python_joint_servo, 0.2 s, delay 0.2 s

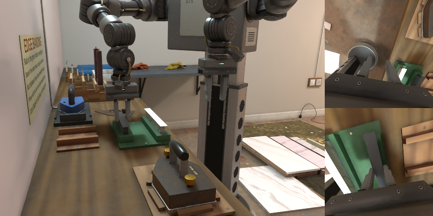R joints 88 10 -113 90 -67 -1 -64, 511 -93 71, 0 0 -100, 81 -59 0, 27. L joints 107 29 -120 132 -64 -2 63, 397 209 171, 0 0 -100, 81 -58 0, 38. Torso joints 767. Camera 1179 590 367, -77 -58 -26, -60 80 1
right.servo_j([1.541, 0.173, -1.971, 1.566, -1.168, -0.026, -1.121])
right.gripper.move(0.027)
left.servo_j([1.873, 0.503, -2.096, 2.299, -1.117, -0.041, 1.092])
left.gripper.move(0.038)
torso.move(0.767)

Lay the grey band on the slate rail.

right.servo_j([1.540, 0.172, -1.971, 1.564, -1.167, -0.026, -1.123])
right.gripper.move(0.056)
